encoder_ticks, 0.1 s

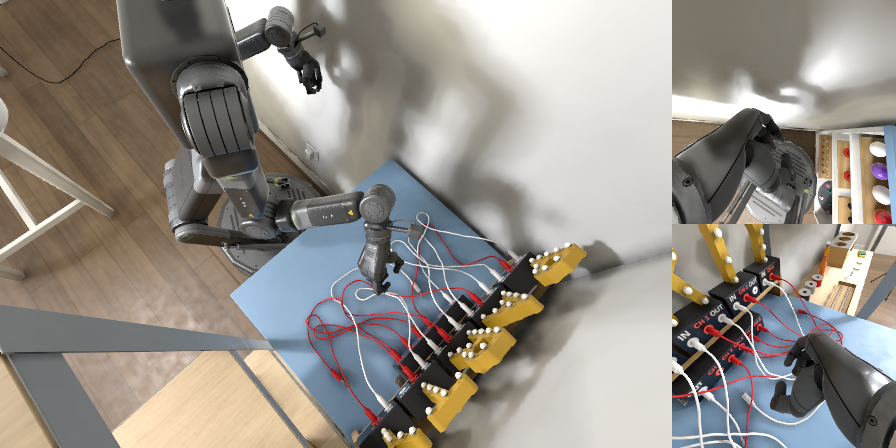R joints -3 5 23 119 -35 -104 120, 285 -501 113, 46 -35 -82, -77 -62 -16, 14, tips 17 25 107, 18 65 108, 6 43 75, -10 40 66, -22 39 60. L joints -16 12 -18 141 5 -100 89, 260 114 110, 3 -64 -77, -54 -66 53, 8, tips 18 -31 106, 18 -63 108, 7 -44 74, -10 -41 66, -21 -39 60. Torso joints 361. Base. Camera 77 -608 940, 13 33 -94, 95 -30 3
2018,2103,2315,3402,1645,869,3410,14,17,25,107,18,65,108,6,43,75,-10,40,66,-22,39,60,1872,2184,1843,3648,2103,907,3057,8,18,-31,106,18,-63,108,7,-44,74,-10,-41,66,-21,-39,60,361,0,0,2048

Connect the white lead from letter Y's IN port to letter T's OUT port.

2053,2102,2290,3350,1627,872,3414,11,18,29,107,18,64,108,6,43,75,-11,40,66,-21,39,60,1871,2184,1843,3648,2103,907,3057,8,18,-31,106,18,-64,108,7,-43,74,-10,-40,65,-21,-39,60,361,0,0,2048
